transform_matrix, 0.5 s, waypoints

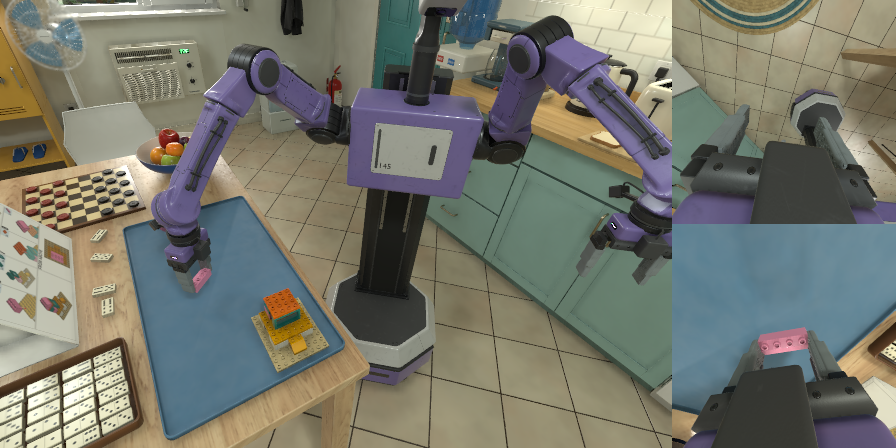R 490 -475 81, 1 0 -100, 100 -10 1, 62. L 442 406 241, 0 0 -100, 0 -100 0, 94. Base. Camera 1012 -56 720, -78 -12 -62, -18 98 3
right matrix: 0.095 0.995 0.008 0.490 0.995 -0.095 -0.002 -0.475 -0.001 0.008 -1.000 0.081; gripper: 0.062
left matrix: 1.000 0.000 0.001 0.442 0.000 -1.000 0.001 0.406 0.001 -0.001 -1.000 0.241; gripper: 0.094
base: 0.000 0.000 0.000

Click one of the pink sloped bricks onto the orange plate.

right matrix: 0.632 0.775 -0.003 0.508 0.775 -0.632 -0.002 -0.309 -0.003 0.000 -1.000 0.117; gripper: 0.052
left matrix: 1.000 -0.001 0.001 0.442 -0.001 -1.000 0.000 0.407 0.001 0.000 -1.000 0.240
